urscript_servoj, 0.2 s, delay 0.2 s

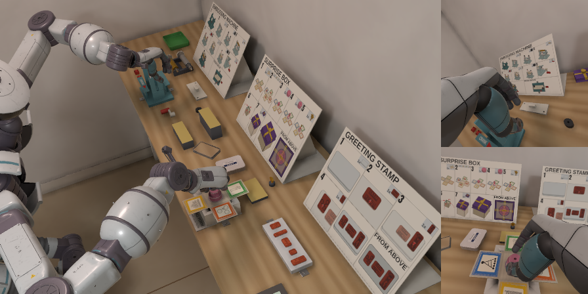R joints 131 81 -92 122 71 -53 70, 702 -331 952, 11 43 -90, 97 -24 0, 14, tips 22 33 153, 23 80 155, 9 55 81. L joints 152 57 -108 125 49 -97 106, 740 295 1042, 31 14 -94, -71 -62 -33, 29, tips 20 -28 153, 33 -76 155, 10 -78 156. Torso joints 305. Camera 441 -1375 2011, 21 74 -64, 92 -38 -12
servoj([2.2871, 1.4145, -1.6144, 2.1280, 1.2466, -0.9174, 1.2261]) # right
rq_move(224) # right
set_thumb([0.022, 0.033, 0.153]) # right
set_index([0.023, 0.080, 0.155]) # right
set_middle([0.009, 0.055, 0.081]) # right
servoj([2.6582, 0.9930, -1.8914, 2.1792, 0.8567, -1.6844, 1.8422]) # left
rq_move(193) # left
set_thumb([0.020, -0.028, 0.153]) # left
set_index([0.033, -0.076, 0.155]) # left
set_middle([0.010, -0.078, 0.156]) # left
set_torso([0.305])

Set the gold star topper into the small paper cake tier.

servoj([2.3666, 1.3508, -1.6323, 2.0657, 1.2970, -0.9915, 1.1816]) # right
rq_move(202) # right
set_thumb([0.022, 0.027, 0.153]) # right
set_index([0.022, 0.089, 0.155]) # right
set_middle([0.009, 0.055, 0.092]) # right
servoj([2.6549, 0.9922, -1.8934, 2.1769, 0.8548, -1.6816, 1.8429]) # left
set_thumb([0.020, -0.027, 0.153]) # left
set_torso([0.306])
